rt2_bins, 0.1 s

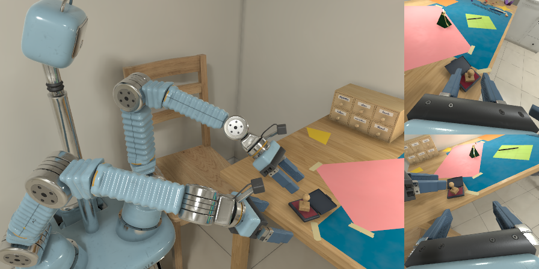R 544 275 91, 26 81 -53, 95 -31 -1, 94. L 489 431 93, 77 31 -56, 37 -93 0, 46. Camera 855 -192 656, -67 54 -52, 63 78 0

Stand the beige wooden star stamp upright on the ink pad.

0 128 128 128 128 128 128 1 118 124 139 128 128 128 131
